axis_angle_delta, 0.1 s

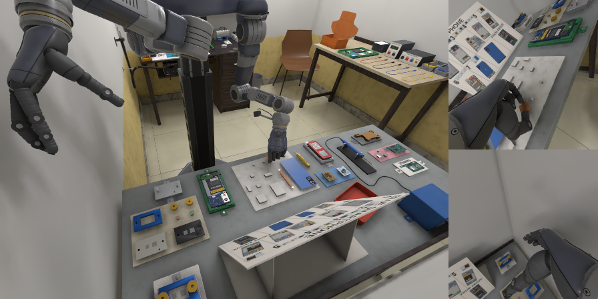R 613 -331 471, 38 43 -82, 58 -80 -15, 96, tips 15 -12 123, 21 106 124, 4 106 125, -13 107 122, -28 104 102. L 417 188 20, 2 -1 -100, -84 54 -3, 9, tips 18 -29 107, 18 -62 108, 6 -44 64, -10 -41 58, -22 -41 52. Base. Camera 933 -218 654, -69 25 -68, 34 94 1

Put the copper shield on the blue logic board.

right position: 0.0 0.0 0.0
left position: 0.1 -0.3 0.5; rotation: -0.08 -0.80 0.60 2.5; gripper: 0.0; thumb: 0.0 -0.3 -0.2; index: 0.0 0.4 -0.2; middle: 0.0 0.0 0.0; ring: -0.1 -0.1 -0.1; little: 0.0 0.0 0.0
base: 0.0 0.0 0.0
